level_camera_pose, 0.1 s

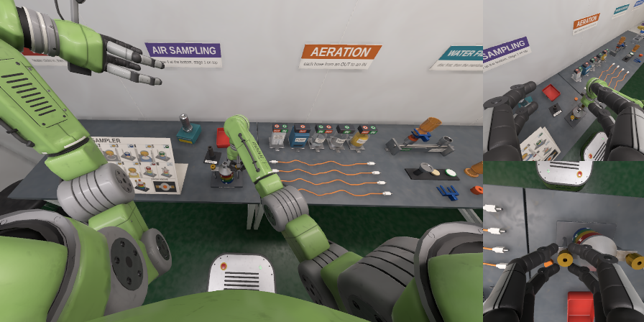R -14 646 422, 0 100 0, -100 0 -8, 13, tips 19 -15 146, 18 15 146, -18 14 146, -18 -14 146. L -235 190 418, 56 57 60, 73 0 -68, 85, tips 18 50 147, 18 -50 147, -18 -50 147, -18 50 147. Base. Camera 785, 0 82 57, 100 0 0
R496662355500600500400500492013t500500500i500500500m500500500r500500500 L441547354556557560573500432085t500500500i500500500m500500500r500500500 B500500500

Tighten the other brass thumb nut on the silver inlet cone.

R496662355500600500417500445014 Lr500501500
